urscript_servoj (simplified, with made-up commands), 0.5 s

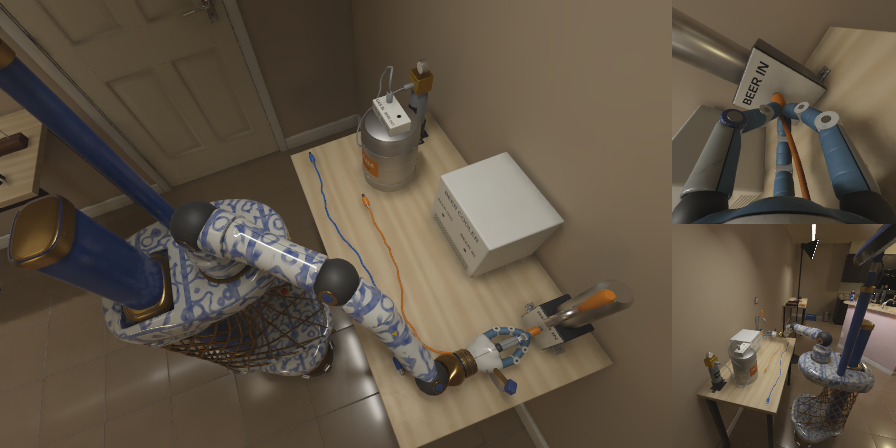R joints 41 90 -23 49 -45 -67 -135, 682 -450 881, 99 1 -13, -13 0 -99, 5, tips 0 -12 146, 7 4 147, -10 6 147. Torso joints 586. Base. Camera 297 -464 1760, 7 49 -87, 93 -34 -11
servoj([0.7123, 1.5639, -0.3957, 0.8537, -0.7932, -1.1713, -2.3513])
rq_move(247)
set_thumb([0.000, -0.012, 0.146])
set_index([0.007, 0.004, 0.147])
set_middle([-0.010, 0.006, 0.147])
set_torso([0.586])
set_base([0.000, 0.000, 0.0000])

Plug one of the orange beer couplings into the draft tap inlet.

servoj([0.7106, 1.5924, -0.3986, 0.7722, -0.7992, -1.1263, -2.3123])
rq_move(255)
set_thumb([0.000, -0.002, 0.141])
set_index([-0.005, -0.003, 0.139])
set_middle([0.003, -0.002, 0.139])
set_base([0.000, 0.000, -0.0011])
